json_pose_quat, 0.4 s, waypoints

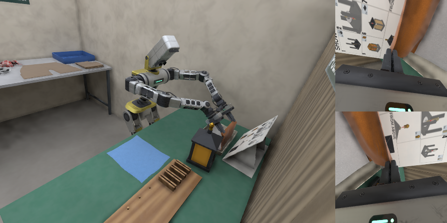R 699 12 970, 80 2 -60, 60 1 80, 2. L 698 217 971, 81 2 -59, -59 -1 -81, 3. Base. Camera 915 -967 1596, -50 71 -50, 77 63 13
{"right": {"position": [0.699, 0.012, 0.970], "rotation": [0.313, 0.625, 0.639, 0.323], "gripper": 0.002}, "left": {"position": [0.698, 0.217, 0.971], "rotation": [0.324, -0.635, 0.626, -0.317], "gripper": 0.003}, "base": [0.000, 0.000, 0.000]}

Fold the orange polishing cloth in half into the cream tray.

{"right": {"position": [0.677, 0.012, 0.945], "rotation": [0.302, 0.630, 0.645, 0.310], "gripper": 0.004}, "left": {"position": [0.675, 0.217, 0.946], "rotation": [0.309, -0.642, 0.633, -0.302], "gripper": 0.005}}
